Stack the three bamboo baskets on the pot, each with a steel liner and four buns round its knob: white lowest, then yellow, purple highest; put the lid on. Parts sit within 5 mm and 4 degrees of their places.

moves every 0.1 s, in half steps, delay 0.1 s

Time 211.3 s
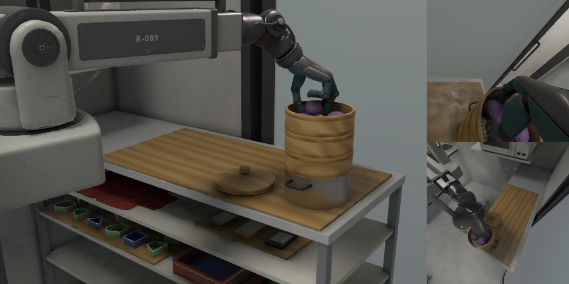C518 R558575541506599509599493507041t515517622i524573623m506573623r491531577l482532569e507525516

R502516499t500499500i500506500m500506500l500500502
Rt500499500i500505500m500505500
hold
hold
R501484497
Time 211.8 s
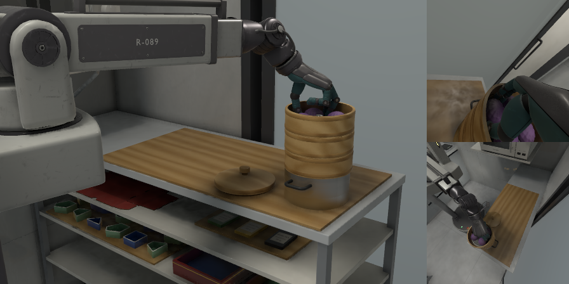C518 R558578541506599509599493507048t515516622i524579623m506579623r491531578l482532570e507529516

R499466498
R498452496
R498446496
R501454497
R502468499
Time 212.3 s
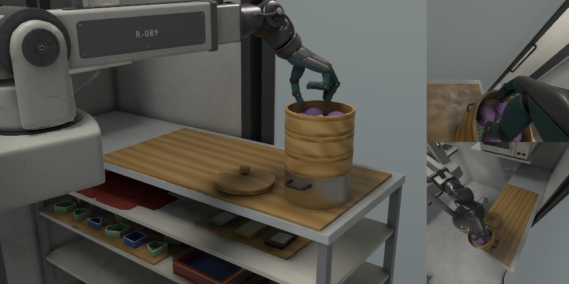C518 R557567541506599509599493507049t515516622i524579623m506579623r491531578l482532570e507521516

R502484499
hold
hold
R503478505t500503500i500498500m500499500
R505462515498500501500t500505500i500495500m500495500
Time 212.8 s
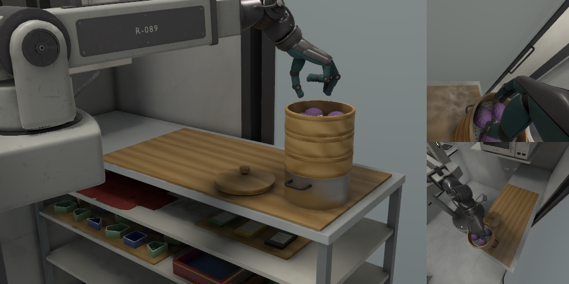C518 R557564541506599509600493507048t515516622i524579623m506579623r491531578l482532570e507517516

R509476544498502501500t500505499i500498500m500498500r500500499l501500500
R514504573498504501500t500501500
R505532588497504503500t500501500i500498500m500498500
R486552584497504503500t500502500
R453558555497506503500t500499500i500499500m500499500l500501501
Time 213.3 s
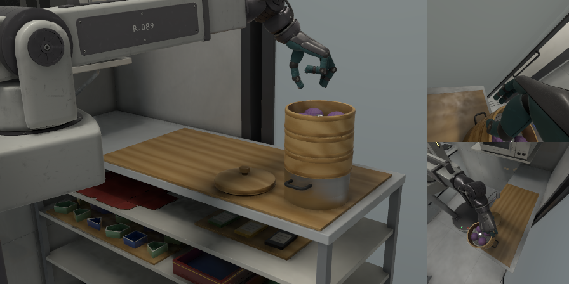C518 R558564557505600506600495505041t515520622i524576623m506576623r492531578l482532570e510515530

R422554523497506503500t500502500i500499500m500499500
R406544493497504503500t500499500
R401538475497506503500
R403536467497506503500
R409544469497504503500
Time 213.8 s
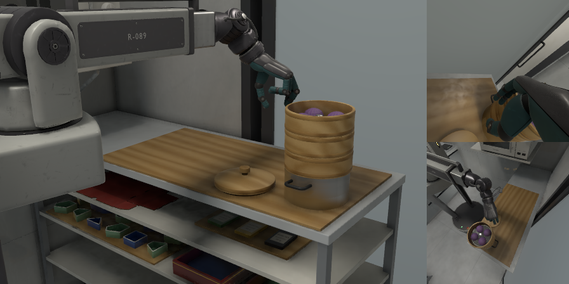C518 R535577559503600503600497499039t515520622i524574623m506574623r492531578l482532570e492526535

R422562474497504503500
R437580478495506504500
R463586486
R484582494497502503500
R497564497m500501500
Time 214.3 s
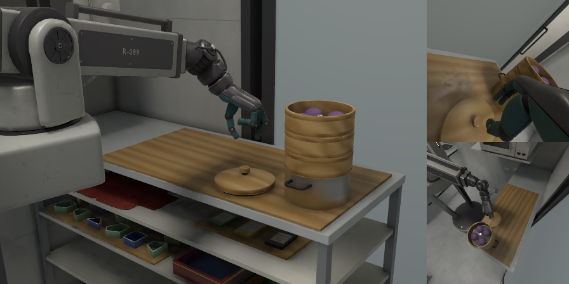C518 R517596553501600500600499495039t515520622i524574623m506574623r492531578l482532570e475540530

R502544499499502503500
R502522499
hold
hold
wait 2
R502516499
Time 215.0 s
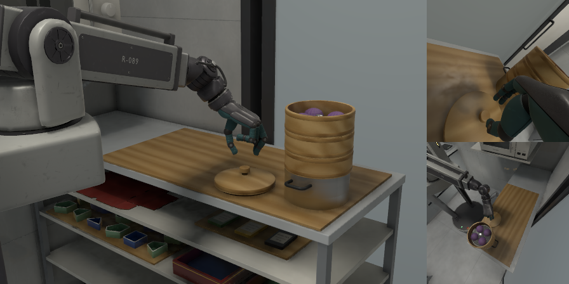C518 R517604553500600500600500494039t515520622i524574623m506575623r492531578l482532570e476548531

R501532497
R499542498
R499546498
R502538499
R502528499
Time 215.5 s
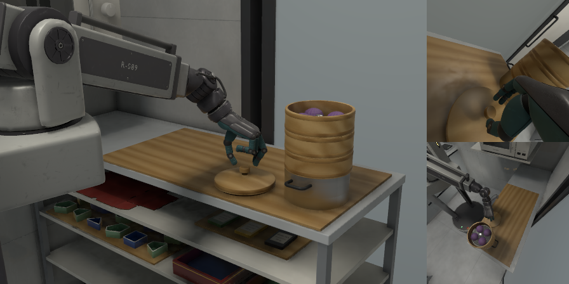C518 R516613553500600500600500494039t515520622i524574623m506575623r492531578l482532570e475555531

R502514499
hold
R502500499
Rt500503500i500497500m500497500
Rt500505500i500496500m500496500
Ri500496500m500496500
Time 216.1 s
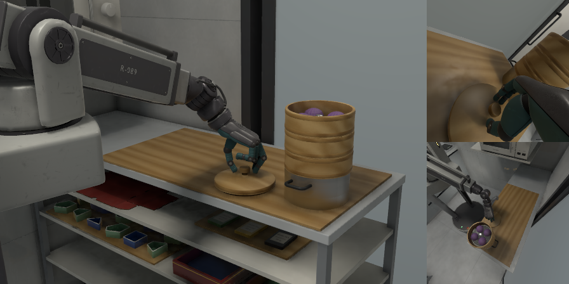C518 R516617553500600500600500494037t515521622i524573623m506574623r492531578l482532570e475558531

Rt500504500i500496500m500496500
Rt500504500i500496500m500496500
Ri500496500m500496500
Rt500504500i500496500m500496500
Rt500504500i500496500m500496500
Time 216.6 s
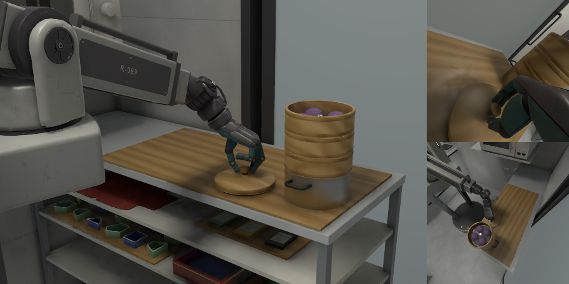C518 R516617553500600500600500494025t515527622i524566623m506567623r491531578l482532570e475558531

Rt500499500m500496500
Rt500499500i500501500m500495500
Rt500507498i499497499m500498499l501500500
Rt501516495i499493498m500496498r500499496l501499497
Rl502499496
Rr500499496
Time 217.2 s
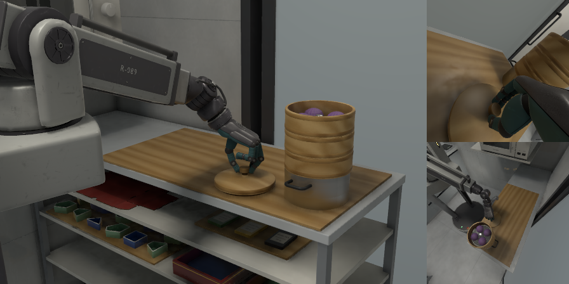C518 R516617553500600500600500494020t515529622i524564623m506564623r492531577l482532569e475558531

R502496499t502512497m500495498r500499496l502499496
R502486499r500499496l501499496
R502474499t502513496i499493499r500499496l501499496
R502464499r500499496l501499496
R503460501t501514496m499494498r500499496l501500497
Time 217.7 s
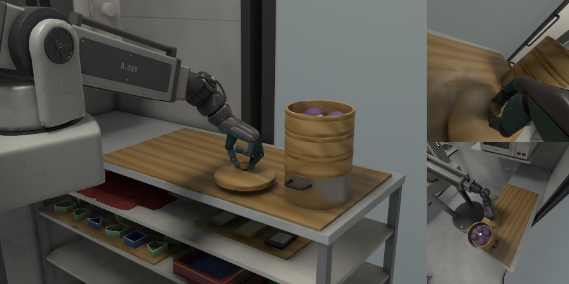C518 R516613553500600500600500494020t515529622i524565623m506564623r492529572l484530562e475555531

R502468499t501515495i499491498m499493497r500499496l500500497
R502480499t502517494i498490497m500492497r500499496
Rm500492497r500500496l500501498
hold
Rr500500497l500501499
